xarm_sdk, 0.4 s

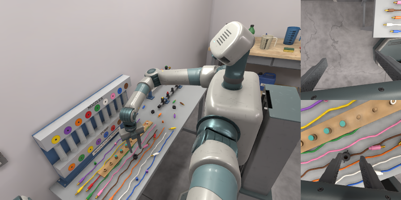R 496 56 63, -1 -1 -100, -65 -76 1, 47. L 397 603 260, 0 0 -100, 0 -100 0, 128. Base. Camera 75 613 876, 38 -73 -57, -91 -40 -9
right.set_servo_cartesian([495.6, 56.0, 63.2, 179.2, -0.2, -40.4])
right.set_gripper_position(310)
left.set_servo_cartesian([397.0, 603.2, 260.2, 179.9, 0.1, 0.1])
left.set_gripper_position(850)
base.move(0.0, 0.0, 0.0)

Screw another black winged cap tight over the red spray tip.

right.set_servo_cartesian([495.0, 75.1, 39.0, 180.0, -0.1, -40.8])
left.set_servo_cartesian([397.0, 602.4, 260.6, 179.9, 0.1, 0.1])
base.move(-0.1, 0.0, 0.0)
